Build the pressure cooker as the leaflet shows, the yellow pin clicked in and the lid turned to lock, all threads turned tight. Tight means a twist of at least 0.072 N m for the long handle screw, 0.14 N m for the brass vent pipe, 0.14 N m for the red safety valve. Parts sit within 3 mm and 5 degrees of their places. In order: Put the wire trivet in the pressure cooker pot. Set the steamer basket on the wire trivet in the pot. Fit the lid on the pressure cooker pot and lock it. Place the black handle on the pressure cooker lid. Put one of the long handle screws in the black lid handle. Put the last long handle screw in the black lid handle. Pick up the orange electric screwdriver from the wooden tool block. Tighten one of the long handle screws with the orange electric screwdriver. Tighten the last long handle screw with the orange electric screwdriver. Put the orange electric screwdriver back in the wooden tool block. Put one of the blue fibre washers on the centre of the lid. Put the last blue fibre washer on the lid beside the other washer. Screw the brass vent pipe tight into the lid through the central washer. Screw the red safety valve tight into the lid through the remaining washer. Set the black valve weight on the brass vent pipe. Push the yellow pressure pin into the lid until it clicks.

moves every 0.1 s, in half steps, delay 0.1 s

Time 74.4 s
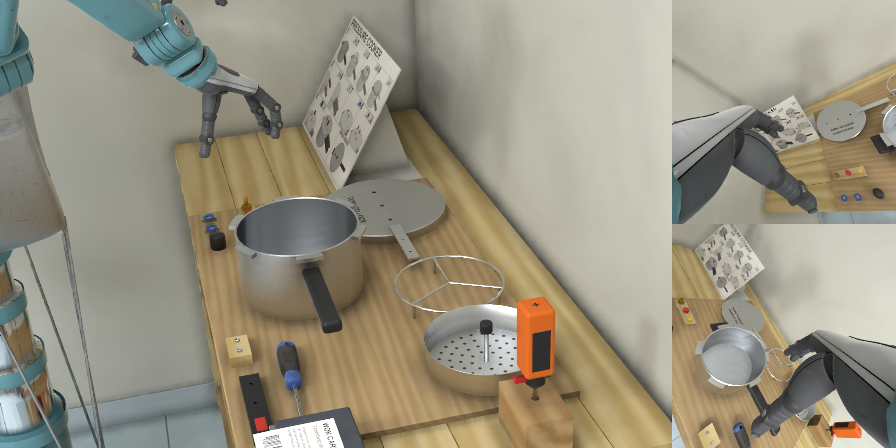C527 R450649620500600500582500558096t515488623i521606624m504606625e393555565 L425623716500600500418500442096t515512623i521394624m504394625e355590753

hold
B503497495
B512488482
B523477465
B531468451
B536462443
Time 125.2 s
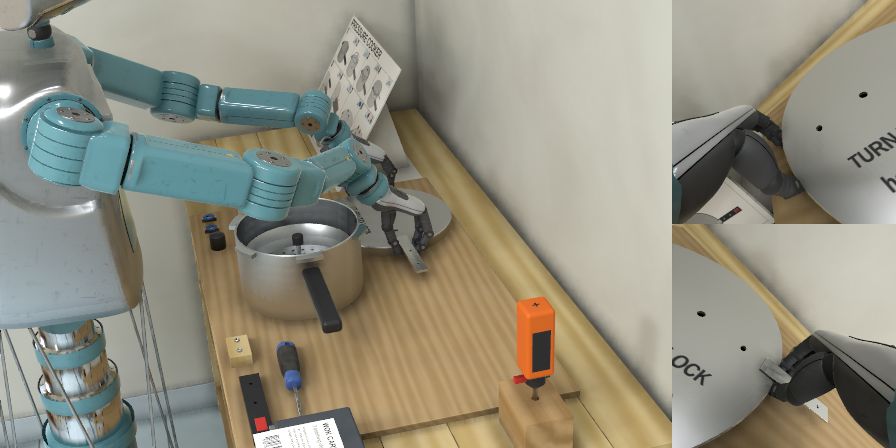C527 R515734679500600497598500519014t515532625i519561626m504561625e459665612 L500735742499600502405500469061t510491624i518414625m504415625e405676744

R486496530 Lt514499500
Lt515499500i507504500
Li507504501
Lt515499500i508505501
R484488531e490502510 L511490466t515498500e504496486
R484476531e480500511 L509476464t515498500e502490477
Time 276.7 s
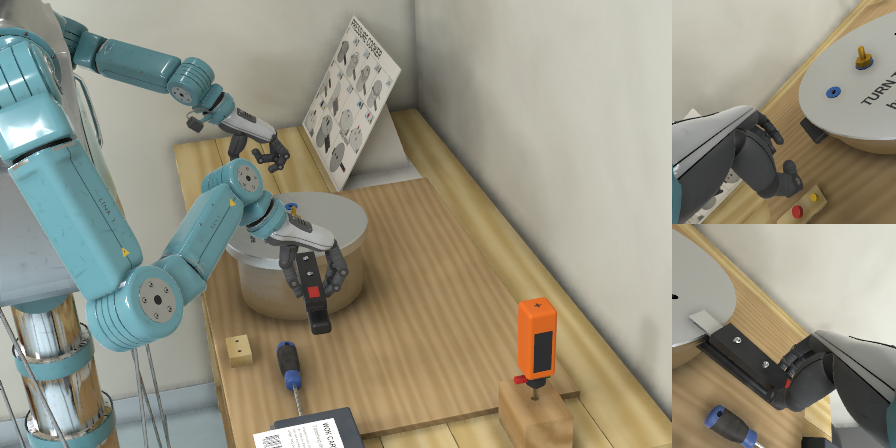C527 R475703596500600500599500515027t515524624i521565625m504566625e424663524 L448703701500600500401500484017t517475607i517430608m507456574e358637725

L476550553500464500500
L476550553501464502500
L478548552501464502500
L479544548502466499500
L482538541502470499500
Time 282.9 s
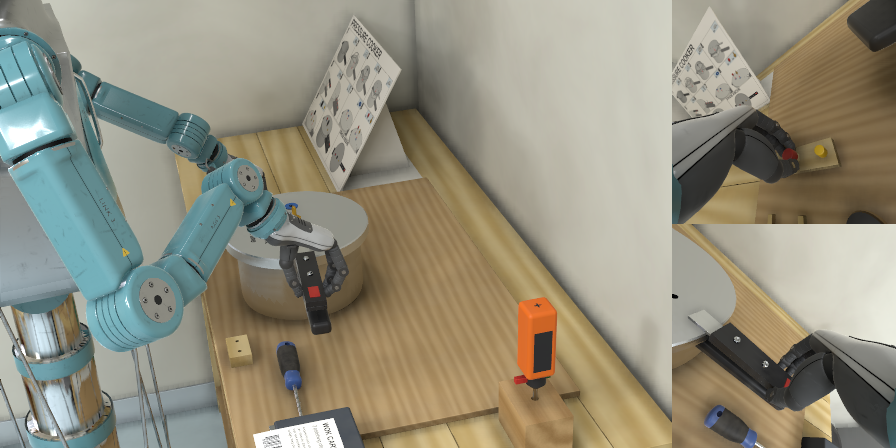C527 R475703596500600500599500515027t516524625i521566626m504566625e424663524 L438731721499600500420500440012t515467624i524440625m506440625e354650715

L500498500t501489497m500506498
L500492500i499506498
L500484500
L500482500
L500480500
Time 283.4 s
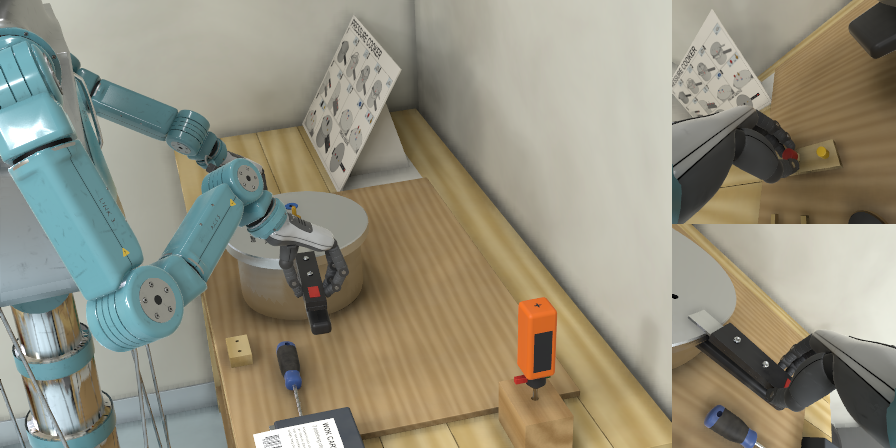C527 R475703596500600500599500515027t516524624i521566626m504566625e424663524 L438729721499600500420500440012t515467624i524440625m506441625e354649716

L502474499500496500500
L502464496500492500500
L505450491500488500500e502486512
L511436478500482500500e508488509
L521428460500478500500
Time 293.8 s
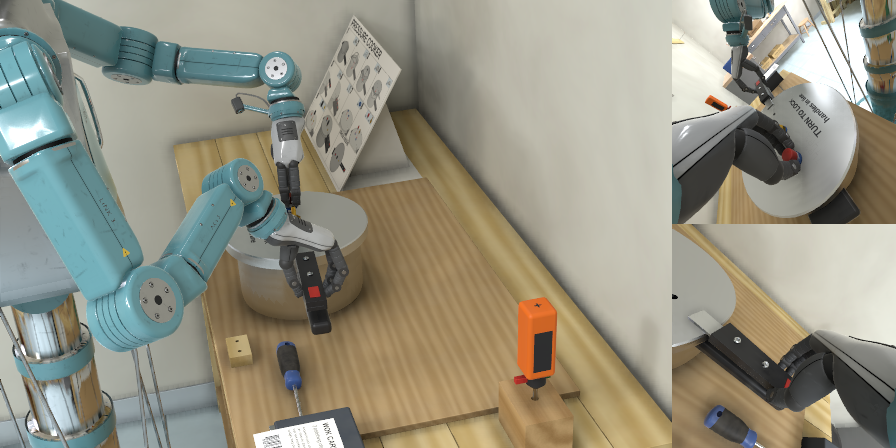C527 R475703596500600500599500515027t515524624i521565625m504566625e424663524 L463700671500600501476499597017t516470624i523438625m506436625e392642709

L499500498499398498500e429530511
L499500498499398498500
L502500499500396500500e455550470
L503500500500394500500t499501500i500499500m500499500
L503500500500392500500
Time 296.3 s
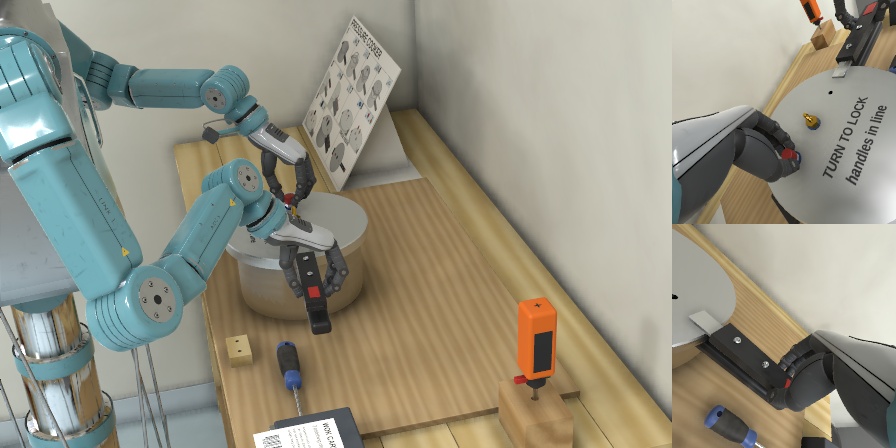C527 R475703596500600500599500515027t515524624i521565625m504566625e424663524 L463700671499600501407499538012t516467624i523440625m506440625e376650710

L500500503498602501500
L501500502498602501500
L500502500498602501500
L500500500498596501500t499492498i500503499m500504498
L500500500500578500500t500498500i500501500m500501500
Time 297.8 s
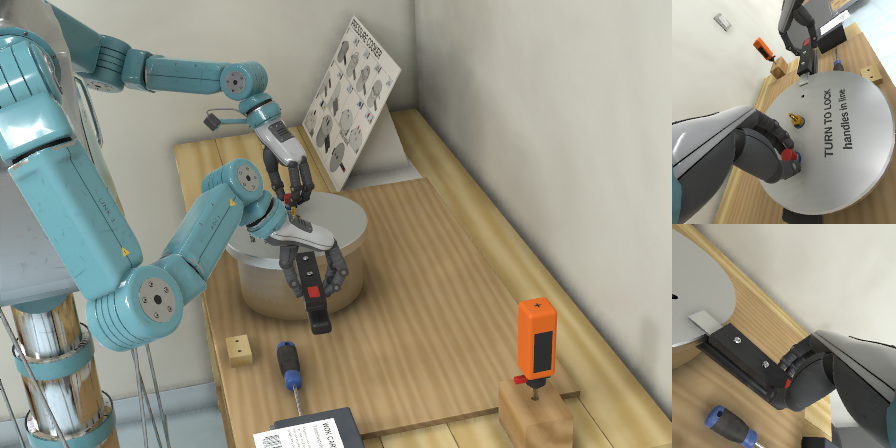C527 R475703596500600500599500515027t515524624i521565625m504566625e424663524 L463700671499600501421499561019t516470625i524436625m507436625e379647712

L502500499500392500500
L503500500502390499500
L501500502502392499500
L501500502502392499500
L501502502501392502500
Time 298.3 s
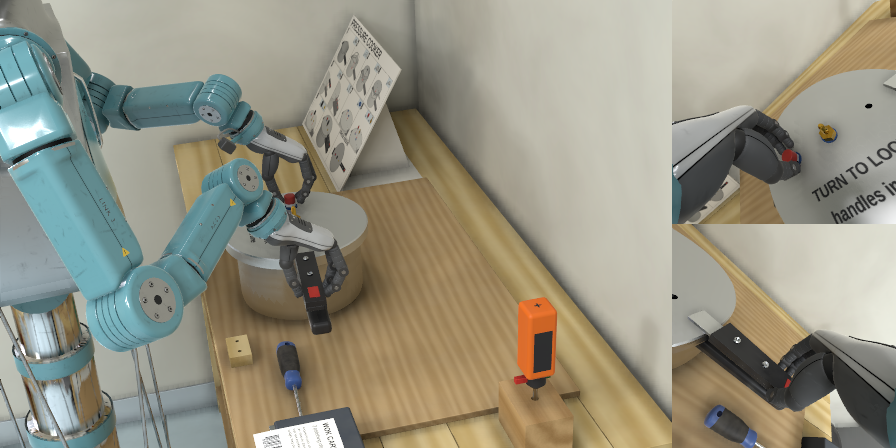C527 R475703596500600500599500515027t515524625i521565625m504566625e424663524 L463700671500600500405500470021t515471625i524435625m507436625e375661696

L500502500501394502500e554516405
L499502498501400502500t500498500i500501501m500502500
L499502498503418503500i500504501m500505500
L499500498503442503500i500504500
L499500498501488502500t501496499i500501499m500500499
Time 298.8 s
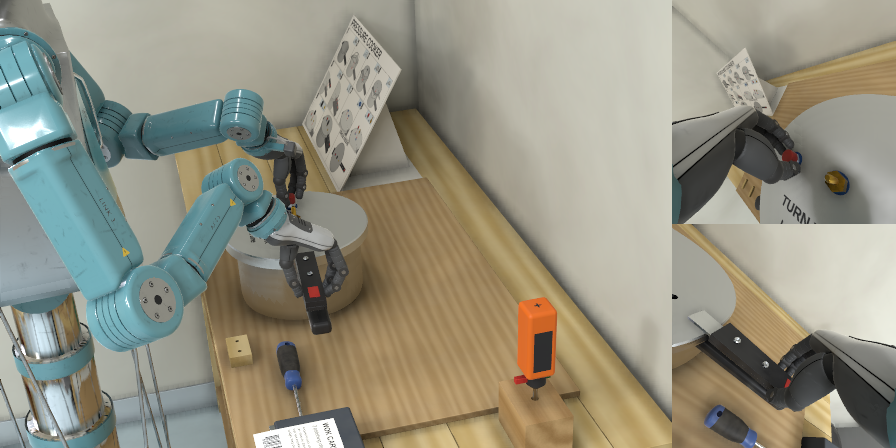C527 R475703596500600500599500515027t515524625i521565625m504566625e424663524 L463700672500600500465500406019t515471625i524436626m507437625e386665673

L502500499500534500500t501492498i500501499m500500499e482502532
L500502500501570502500t501490497i499502499m500502498
L500502500501592502500t500492498i500502499m500502499
L498502501498604501500t500492498m500502499e449488598
L498500501498608501500t499491497i500502499m500503499
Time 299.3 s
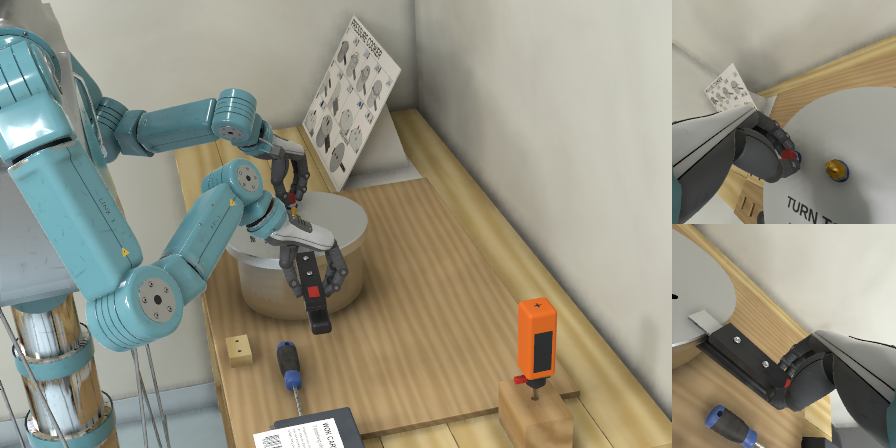C527 R475703596500600500599500515027t516524625i521565625m504566625e424663524 L463700671500600501436501423013t517467624i523440625m507439624e381665681

L498500501498608501500t499491497
L500500500498608501500t498490497i499503499m499505498
L500500500498610501500
L500500500498610501500i499504499
L498500501497604500500
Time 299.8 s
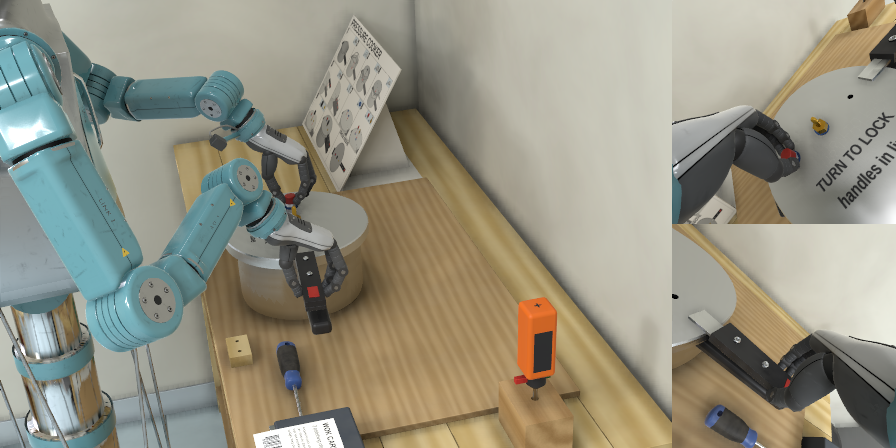C527 R475703596500600500599500515027t516524625i521565625m504566625e424663524 L463700671499600501401499510012t517466624i523440624m506439624e374655706

L501500502497600500500e543440537
L501500502498600501500
L501500502498602501500
L501500502498602501500
L503500500498602501500t498491497i500502499
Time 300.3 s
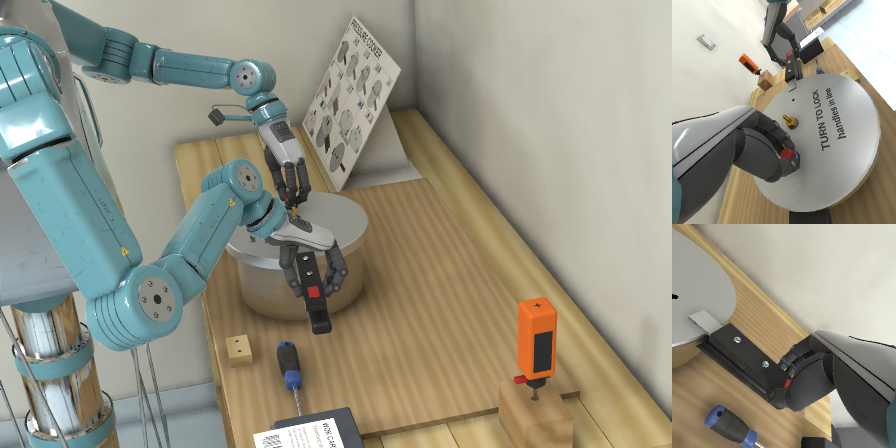C527 R475703596500600500599500515027t516524625i521565625m504566625e424663524 L463700671499600501449498586012t517466624i523440624m506439624e386642713

L502500499498588501500t499496499i500501500m500502500
L502500499498568501500t500501500i499500500m500499500
L500498497500544500500i500499500
L500500497500520500500t500501500i500499500m500498500
L500500500m500499500
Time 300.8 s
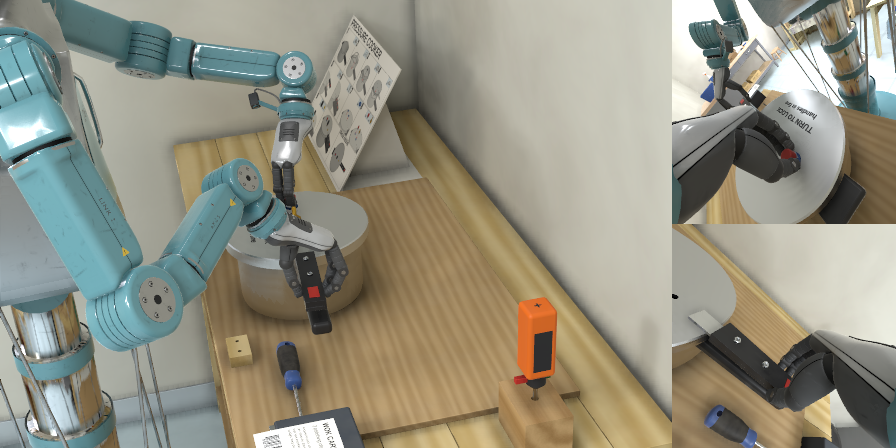C527 R475703595500600500599500515027t515524625i521565625m504566625e424663524 L463700671500600501515500599014t517468624i523440624m506438624e402638703

hold
Lt499499500m500501500
L502500499500484500500
L502500499500462500500
L500502500500436500500t499499499
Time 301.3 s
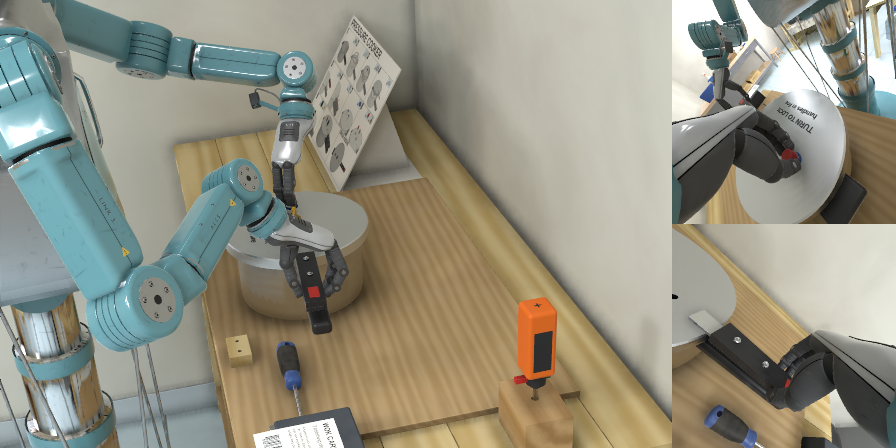C527 R475703595500600500599500515027t515524625i521565625m504566625e424663524 L463700671500600501509499600016t517469624i523439624m506438624e402638703

L500500500500414500500
L497500500500402500500e421514549
L499500498499400498500
L499500498499402498500t500498500e436522516
L502500499499402498500t500499500
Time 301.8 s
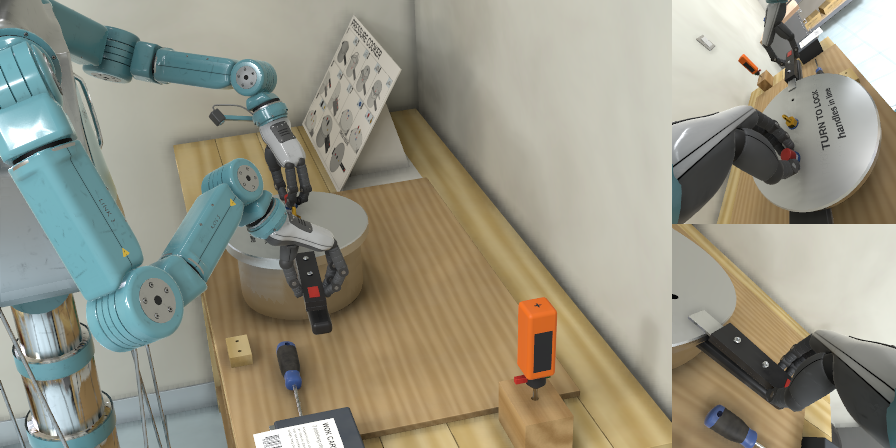C527 R475703596500600500599500515027t515524625i521565625m504566625e424663524 L463700671499600501435499576015t516469623i523438624m506438624e385642714

L502500499499400498500
L502500499500398500500
L503500500502394499500
L501500502502392499500m500501499
L501500502502390499500
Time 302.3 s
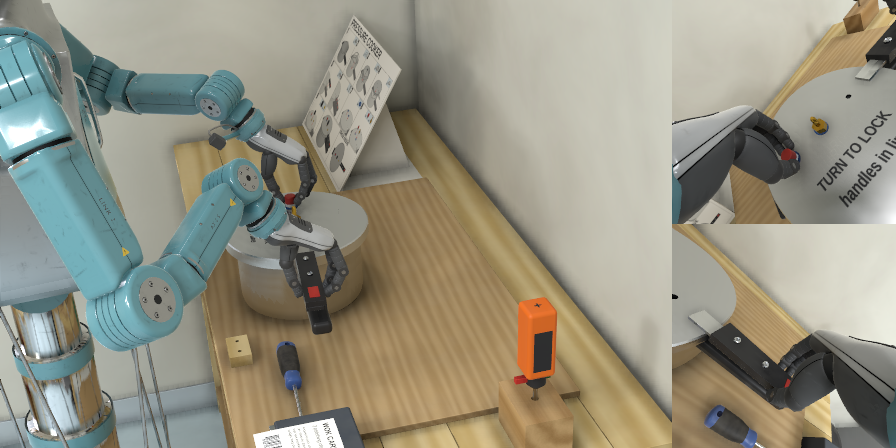C527 R475703596500600500599500515027t515524625i521565625m504566625e424663524 L463700671500600500400500493015t516468624i523439624m506437624e375653707

L501502502501390502500t501499500
L500502500501392502500
L500502500501396502500
L500502500501404502500t499501501i500498501m501500502e556504413
L499500498503424503500m501502502
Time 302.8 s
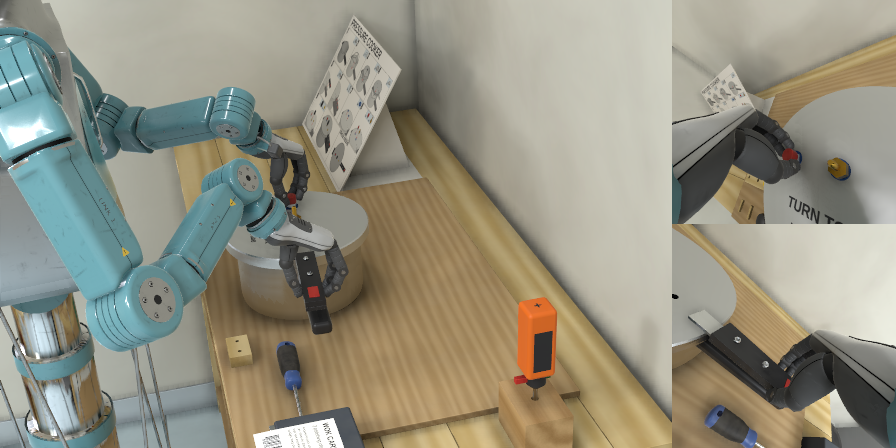C527 R475703596500600500599500515027t516524625i521565625m504566625e424663524 L463700671501600499449500414016t516469624i523438625m506438624e382664682

Rt501521494m501495498 L499500498503454503500t499501500
L499502498501502502500t500494499i500502500m500501500
L500502500500546500500t500489497i500505499m500502498
L500500500500578500500t500492498i500504499
L500500500501596502500e451492592
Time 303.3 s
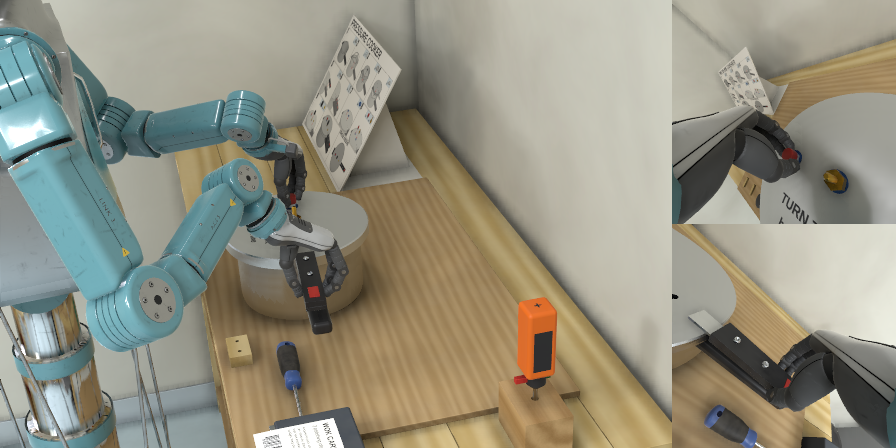C527 R475703596500600500599500515027t515524625i521565625m505566625e424663524 L463700671500600500454500411013t516467624i524439625m506439625e386664676

L500500500501606502500t500493498i499503499m500503499
L500500500498608501500t500491498i499504499
L499500498498608501500t500490497m500504498
L499500498498610501500t500489497i499505498m500505498
L499500498498610501500t500489497i499506498
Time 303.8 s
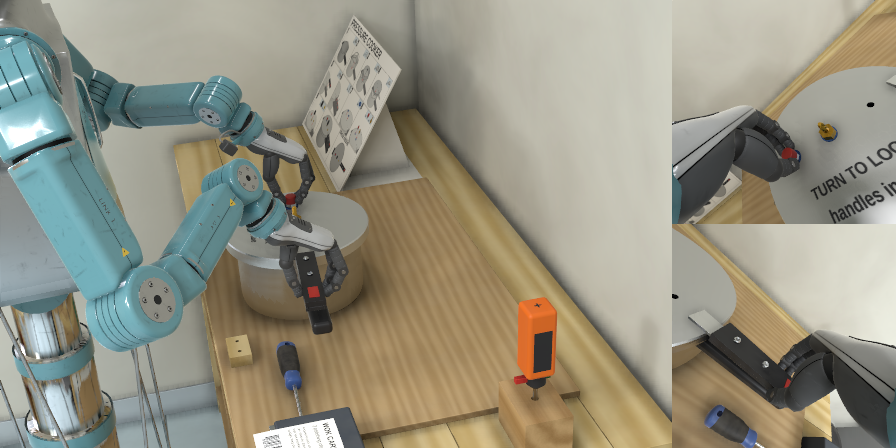C527 R475703596500600500599500515027t515524625i521565625m505566625e424663524 L463700671499600502401500487013t516466624i523439625m507439625e375658700

L499500498496606501500
L500500500496602501500
L500500500498600501500e547444529
L500500500500598500500
L500500500498598501500
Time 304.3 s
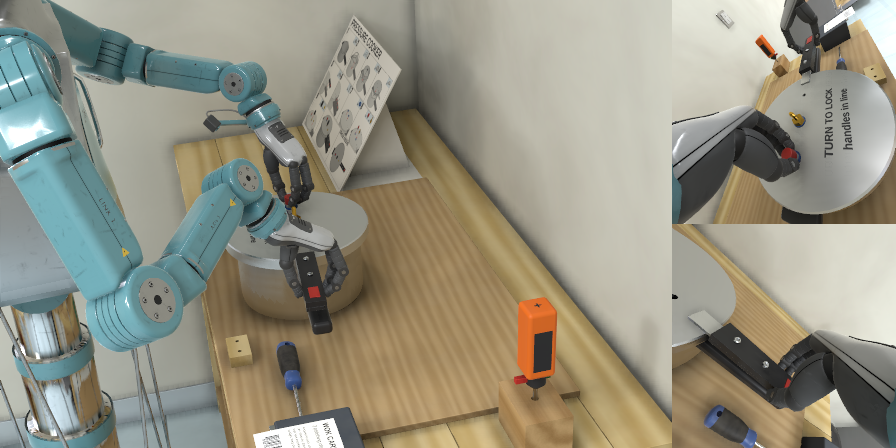C527 R475703595500600500599500514027t515524625i521565625m505566625e424663524 L463700672499600502431499573012t516467624i523439625m507439625e381643715

L499500498498598501500
L499500498498598501500t500490497i500505499m499504499
L499500498498584501500t500496499i500502500m500502500
L499500498498562501500t500501500i500499500m500499500
L499500498500518500500t500501500
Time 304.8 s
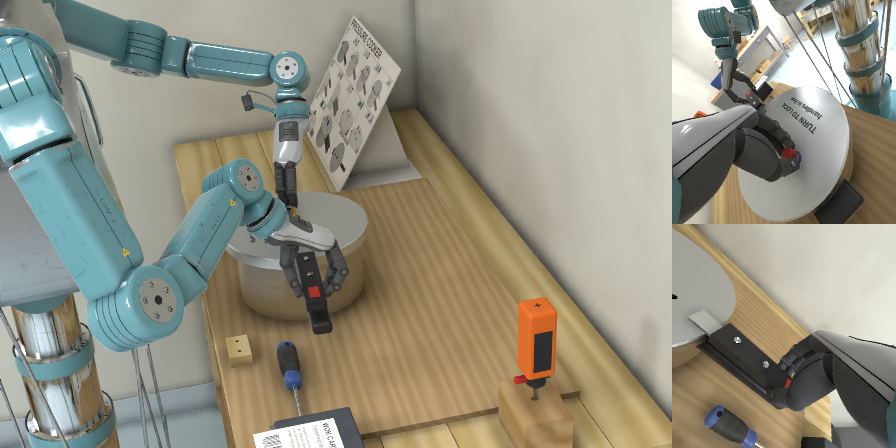C527 R475703596500600500599500514027t515524625i521565625m505566625e424663524 L463700672500600500506500600013t516467624i524439625m506439625e399638706

L499500498502472499500t500501500i500498500m500498500
Rt503521494 L497500500502434499500t500501500i500498500m500498500
L500502500500410500500
L500500500500400500500e424510546
L499500498499400498500
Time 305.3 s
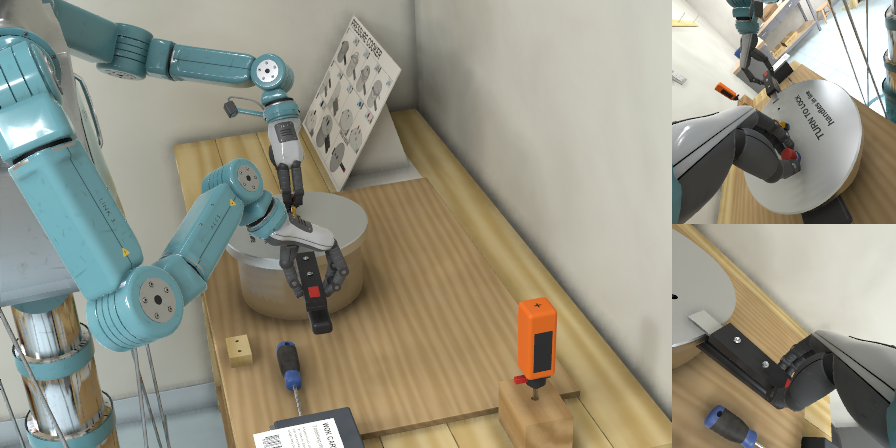C527 R475703596500600500599500515027t515524625i521565625m505566625e424663524 L463701671499600501462499593018t516469625i524436625m506437625e392640711

L499500498499404498500t500501500e440520515
L500500497500406500500t499501500m500499500
L502500499500404500500
L503500500500398497500t499501500
L503500500500394497500i500499500
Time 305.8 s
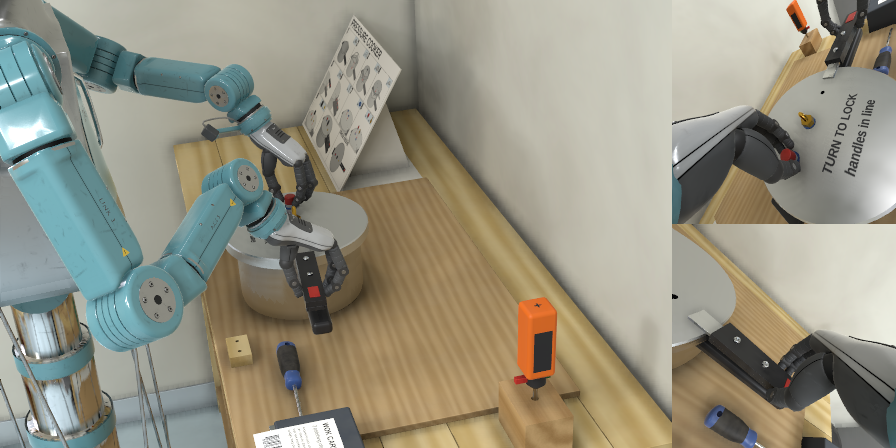C527 R475703596500600500599500515027t516524625i521565625m505566625e424663524 L463700671499600501404499530019t516470624i524436625m506436625e378646714

L501500502502392499500
L501500502502390499500
L501500502502390499500
L501502502501392502500
L500502500501396502500e554518405
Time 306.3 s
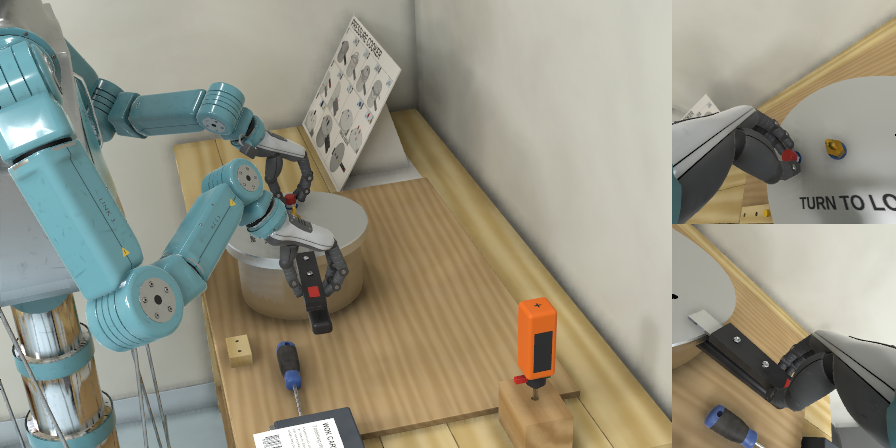C527 R475703596500600500599500515027t516524625i521565625m505566625e424663524 L463700671501600500422500437020t515471624i524435625m506436625e379661694

L499502498501406502500t500495500i500504500m500504500
L500500500501426502500
L499500498503460503500i500504500m500504500
L500500500501508502500t500497499i500499500m500500499
L500502500501550502500t501492497i499501499m500502498
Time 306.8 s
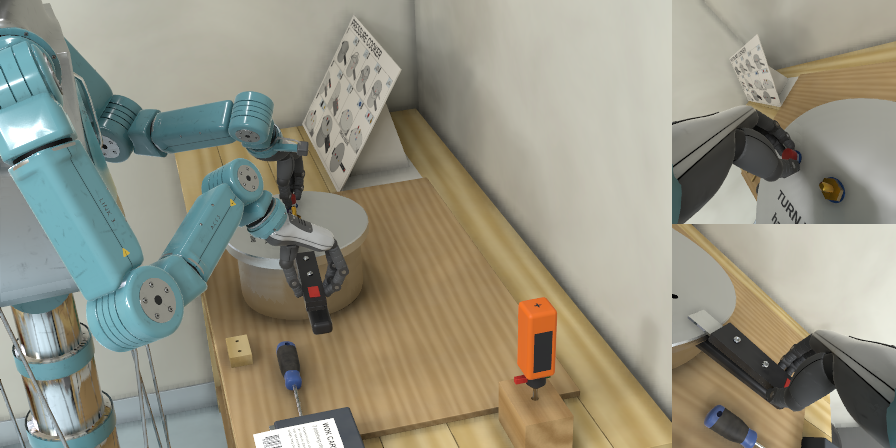C527 R475703596500600500599500515027t516524625i521565625m505566625e424663524 L463700671500600500473500404015t515468625i524439625m506438625e390663675

L498502501500580500500t501488496i499504499m500504498e457498574
L498500501500596500500t501488496i499505498
L500500500498606501500t500489497m500505499
L500500500500608503500i500505498e460462600
L499500498498610501500t499489497
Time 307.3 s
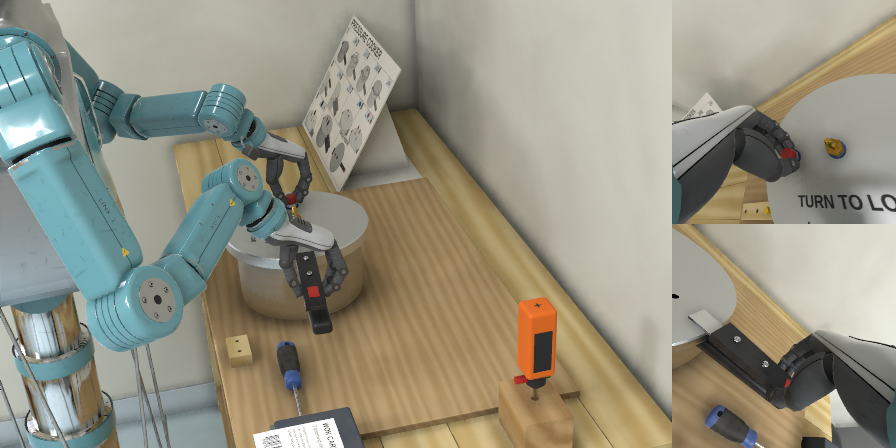C527 R475703596500600500599500515027t516524625i521565625m505566625e424663524 L463700671500600501413500451012t516466624i523439625m507439625e379661692

L499500498498610501500
L499500498498608501500
L499502498498606501500
L499500498496600501500
L498500501497594503500e545450523
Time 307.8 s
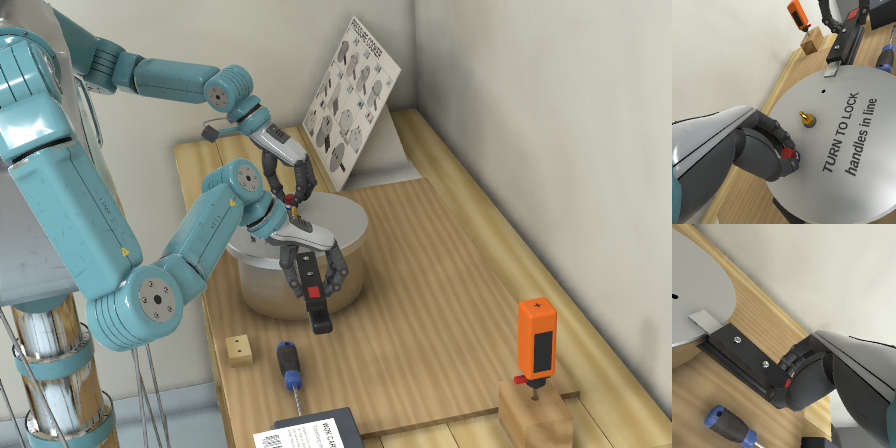C527 R475703595500600500599500515027t516524625i521565625m505566625e424663524 L463701671499600502411499546012t515466624i524440624m507439625e377646713

L500500500498594501500
L500500500498598501500
L499500498498600501500
L499500498498598501500t500491497i499503499
L500500497497584500500t500496499i500501500m500502499
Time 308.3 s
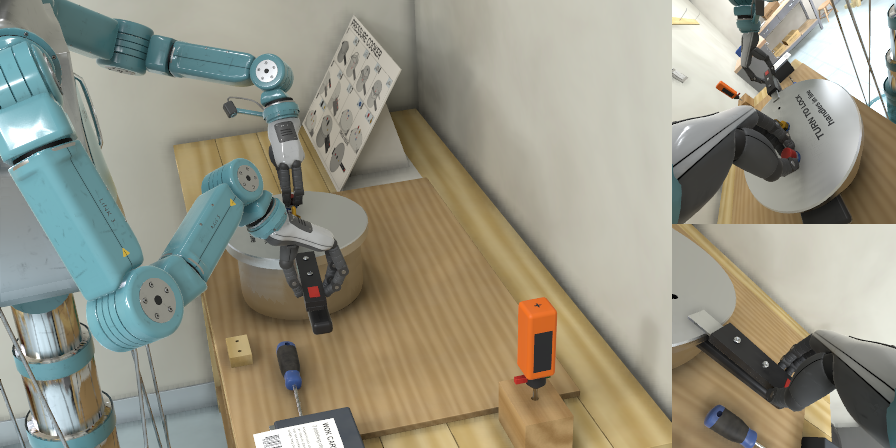C527 R475703596500600500599500515027t516524625i521565625m505566625e424663524 L463701672499600501478499598012t516466624i524440624m507439625e392638712

L500500497500564500500t500501500i500499500m500499500
L499500498500538500500
L499500498t499501500i500498500m500497500
L499500498t499501500i500498500
Li500499500
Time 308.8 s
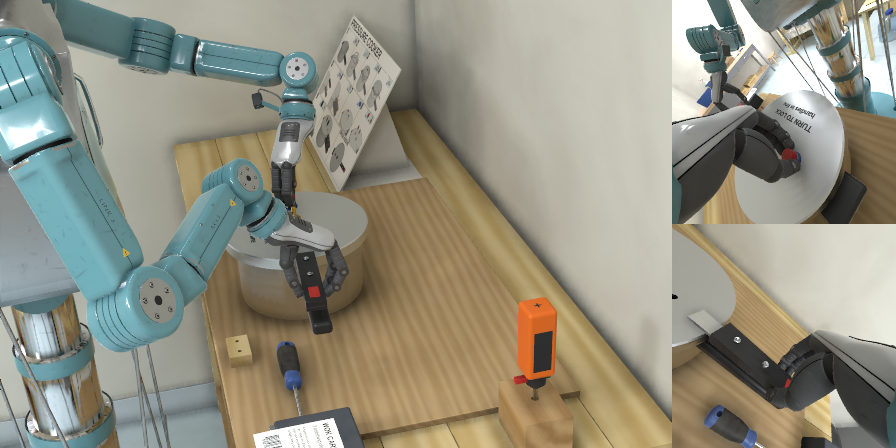C527 R475703595500600500599500515027t516524625i521565625m505566625e424663524 L463700671500600500517500598016t516469625i524438625m507437625e404636704

Li500501500
L500500500502484499500t500499499
L500500500502462499500
L500502500500438500500
L500502500500420500500e434508546
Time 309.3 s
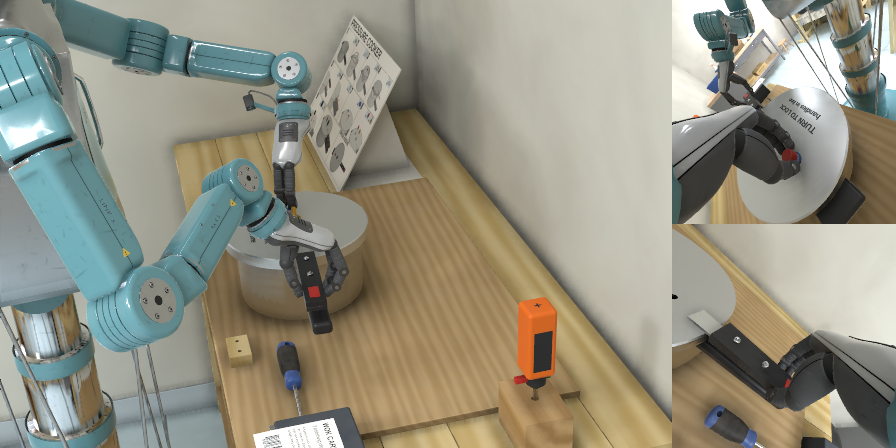C527 R475703596500600500599500515027t516524625i521565625m505566625e424663524 L463700671500600501499499600018t516470624i524438625m507436625e400637706

L500500500500408500500
L499498498499404498500
L497500497499402498500e432532514
L500500497499402498500e437554489
L502500499499404498500
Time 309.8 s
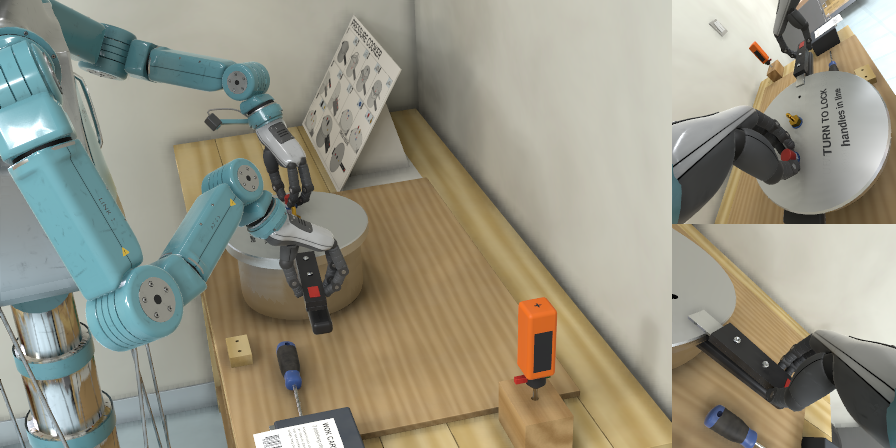C527 R475703596500600500599500515027t516524625i521565625m505566625e424663524 L463701671499600501424499565017t516469624i524438625m507436625e383641715

L503498500499408498500t499500501i500499501m500500501
L501500502500422500500t499497501i500502501m500504501
L501500502500442500500
L501500502500482500500t500498500i499501500m500501500
L500502500501524502500t501493498i499502499m500503498
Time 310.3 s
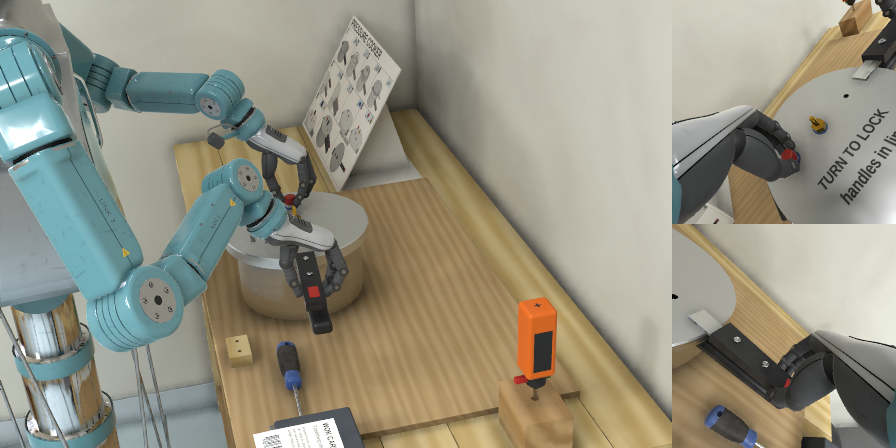C527 R475703596500600500599500515027t516524625i521565625m505566625e424663524 L463700671500600500400500505015t515469625i524440626m507438626e375653708

L498504501501558502500t502489496i499504498m499504497
L498502501501580502500t501489496m499505497
L500500500500592500500i499504499
L501500502498596501500t500490496i499505498m500505498
L501500502498598501500t499489497
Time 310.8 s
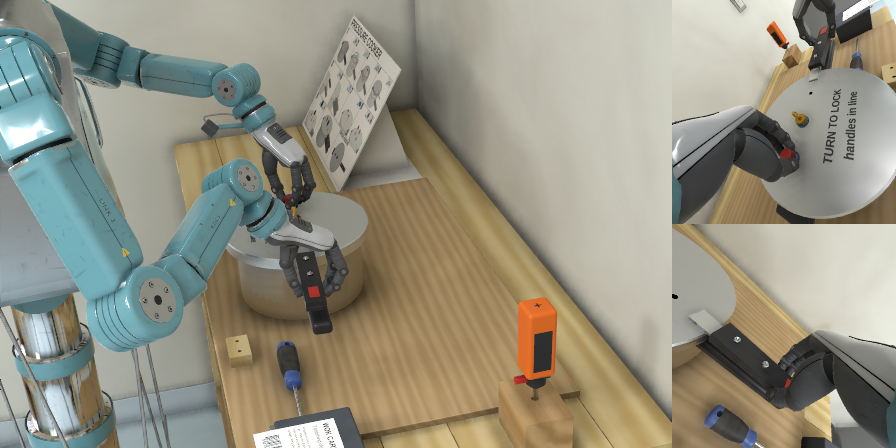C527 R475703596500600500599500515027t516524625i521565625m505566625e424663524 L463701671499600501422499563012t516466624i523440625m506438624e379644714

L500500500498600501500
L500498500498598501500i499505499
Rt503521494m500496499 L500498497498592501500t499491497i499504499m500504499
L500500497498576501500t500496499i500502500m500502500
L500498497500558500500t500501500i500500499m500499500
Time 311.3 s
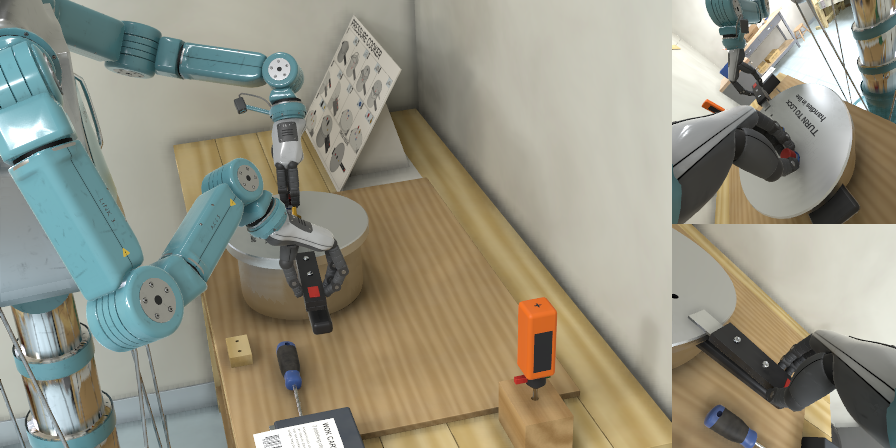C527 R475703596500600500599500515027t516524625i521565625m505566625e424663524 L463701672500600500496500600012t516466624i523440625m506438625e396639708

L497498497500536500500i500499500
L497500497t500501500i500498500m500498500
Li500498500
hold
Lt499499499m500500499
Lm500501500
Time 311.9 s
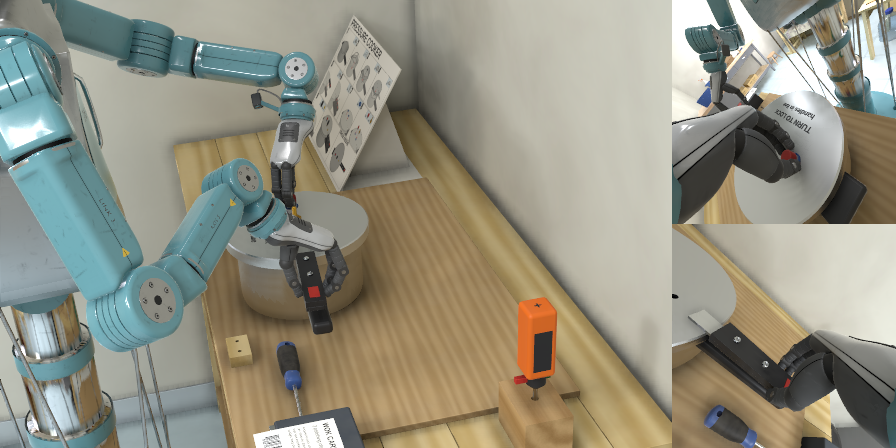C527 R475703595500600500599500515027t516524625i521566625m505566625e424663524 L463700671500600500517500598017t517469624i524438624m506437624e403637703

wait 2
L504500502500484500500t499498499
L505500503500468500500
L503500503500456500500
L501500502500446500500
L501500502502428499500
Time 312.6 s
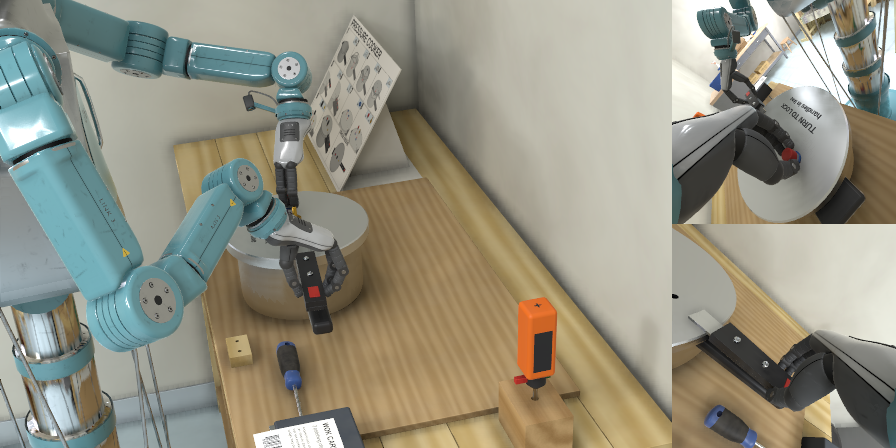C527 R475703596500600500599500515027t516524625i521566625m505566625e424663524 L463701672500600500497500600016t516468623i524438624m506437625e399639706

L500502500502410499500t500499500
L499500498500402500500
L500500497497402500500e431536504
L500500497499400498500i500501500e435558478
L500500500499396498500t501499501
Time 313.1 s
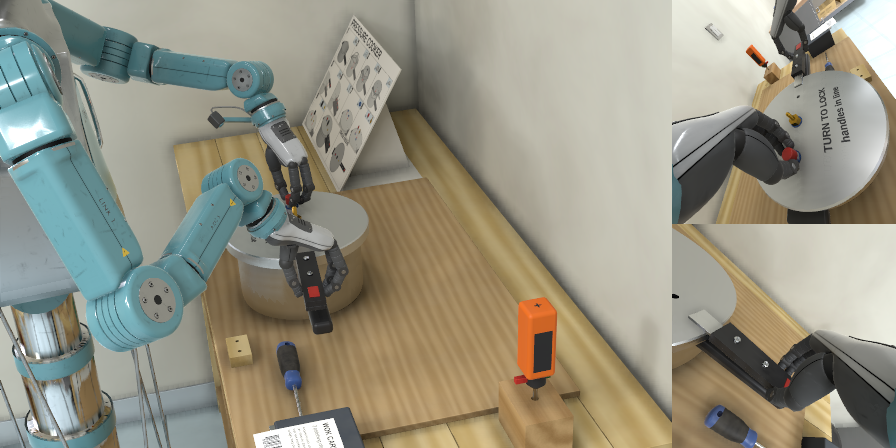C527 R475703596500600500599500515027t516524625i521566625m505566625e424663524 L464701672499600501428499569016t515468623i524437625m506437625e382644714

L502500499499394498500
L503500500502394499500t502499500
L503502500503396500500
L503502500500402500500t502498499
L500500500500418500500
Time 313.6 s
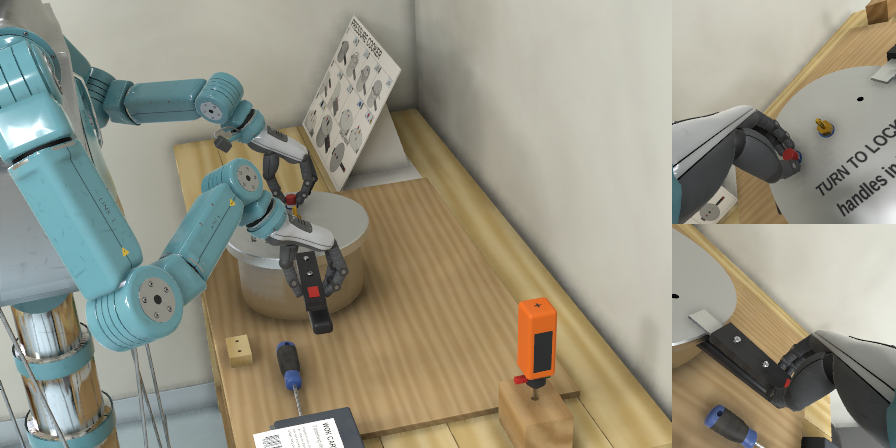C527 R475703596500600500599500515027t516524625i521566625m505566625e424663524 L464700672500600500402500482016t516469624i524438625m506437625e374659699

L500502500501440502500
L500502500503466503500
hold
Lt500497500
L500502500500500500500t499500500i500498500m501501500
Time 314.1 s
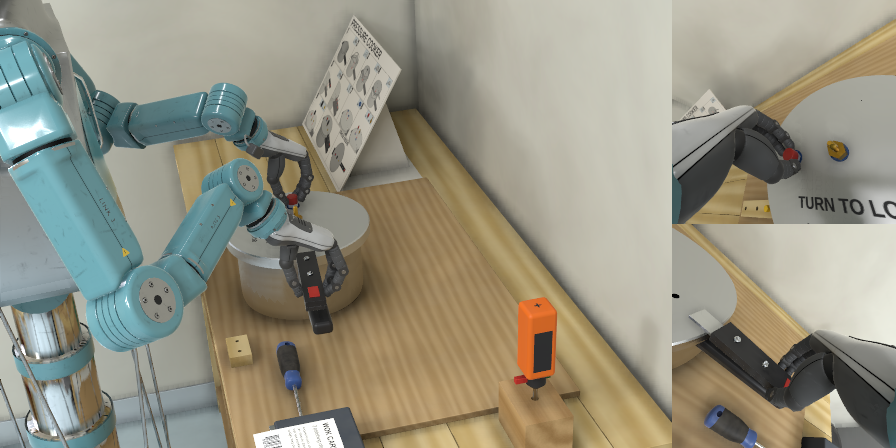C527 R475703596500600500599500515027t516524625i521566625m505566625e424663524 L464700672500600500420500440016t517469624i524438625m506437625e378664687

Lt498502501i500498501m501504501
hold
Li500498500m500505500
Lt500495499i500502500m500502499
Lt501484495i499507498m499506496
Lt502476492i498511497m499509495
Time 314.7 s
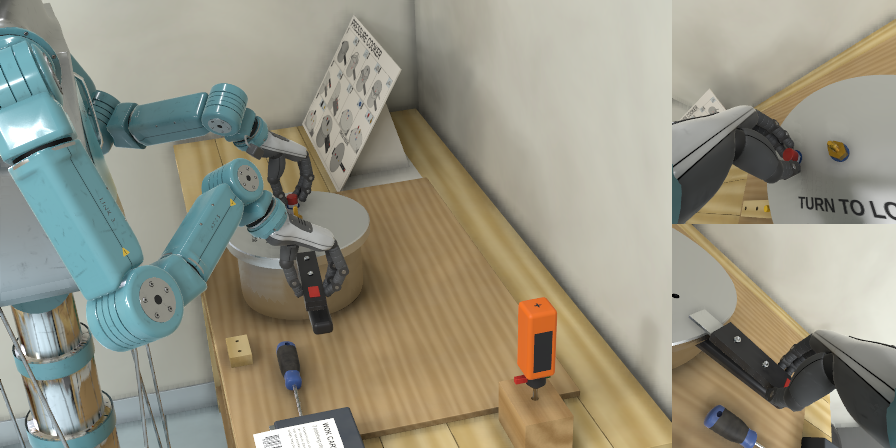C527 R475703596500600500599500515027t516524625i521566625m505566625e424663524 L464700672500600500420500440017t515470625i524436625m507441626e378664687

Lt501485495i499506498m499507496
hold
Lt502485495i499507498m500507497
hold
Lt502484495i499508498m500508497
hold
L500500500500502500500
L500500500500518500500
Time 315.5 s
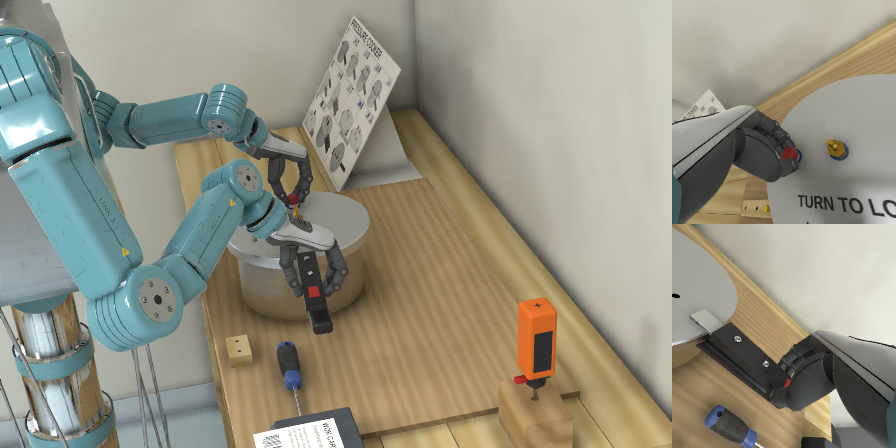C527 R475703596500600500599500515027t516524625i521566625m505566625e424663524 L464701672500600500420500440011t515466624i524439625m506442625e378664687

L500500500500536500500
L499500498500546500500
L499500498500548500500
L499500498500550500500
L499500498498550501500
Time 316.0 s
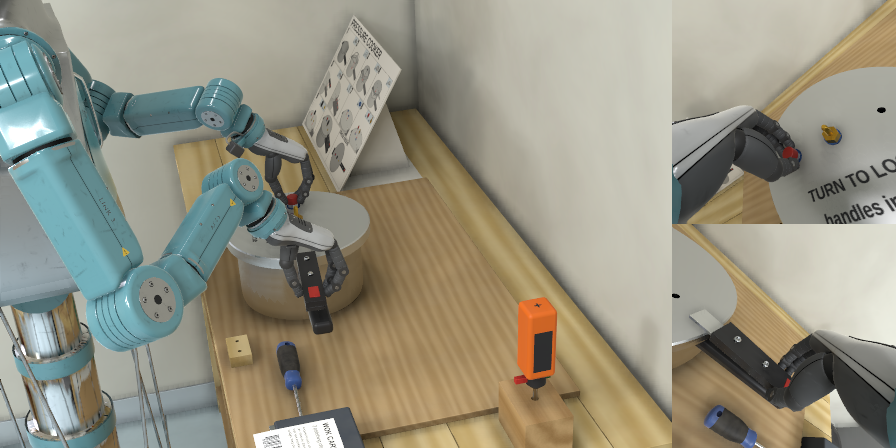C527 R475703595500600500599500515027t516524625i521566625m505566625e424663524 L464701672500600501404500471011t516466624i524439625m506442625e375662695

L500500500498550501500
L500500500498550501500
L499500498500550500500
L499500498500550500500t500484495i498508497
L499500498498550501500
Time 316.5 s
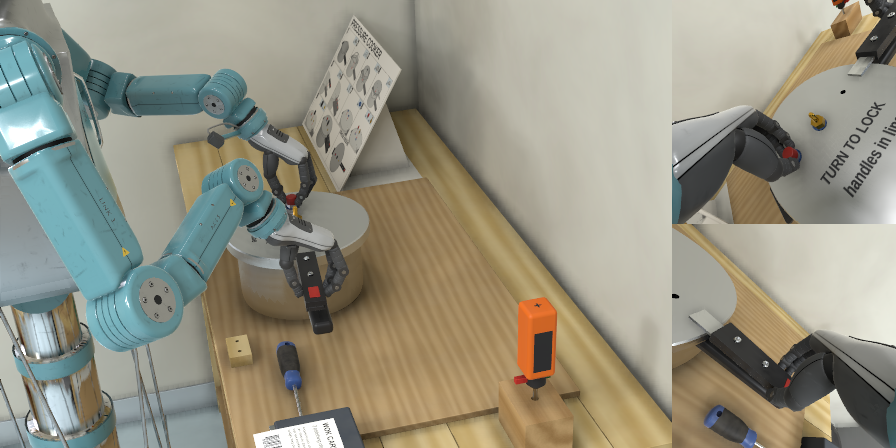C527 R475703595500600500599500515027t516524625i521566625m505566625e424663524 L464701672500600501401500517011t516466624i524439625m506442625e374655705

L500500500498550501500
L500500500500550500500
L499500498500550500500
L499500498498552501500
L499500498498552501500t498484494m500506497
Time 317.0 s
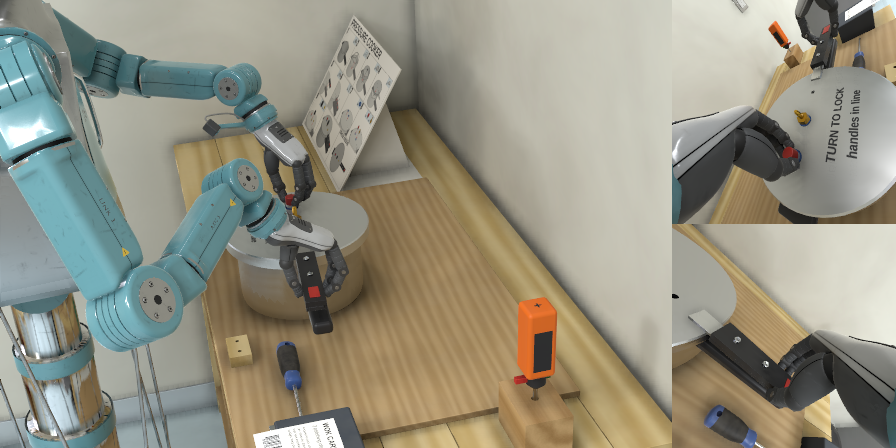C527 R475703595500600500599500515027t516524625i521566625m505566625e424663524 L464701672500600501419499559011t517466624i523438625m506442625e378648712

L499500498500550500500
L499500498500550500500t497483494i499509497
L499500498500540500500t497481493i499511496m500507497
L499498498500526500500t497478491i499512495m500508496
L499500498500518500500t497477490i499513495
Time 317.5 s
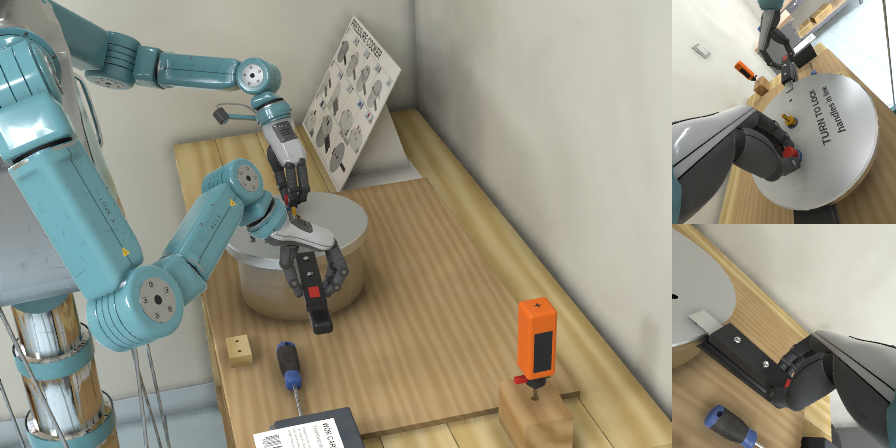C527 R475703595500600500599500515027t516524625i521566625m505566625e424663524 L464701672500600500449500586010t518466624i523438625m506443624e385644711

L500500500500496500500
Lt495478491
hold
hold
hold
L499498498500510500500
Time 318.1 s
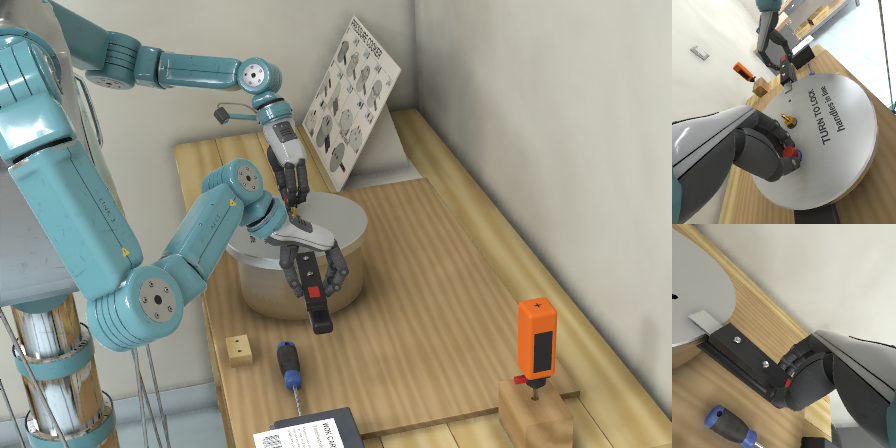C527 R475703595500600500599500515027t516524625i521566625m505566625e424663524 L464701672500600500449500586010t518466624i524438625m507443624e386644711

L497496500500520500500
L497496500498526501500
L497496500500524500500t494478491
L497496500500516500500
hold
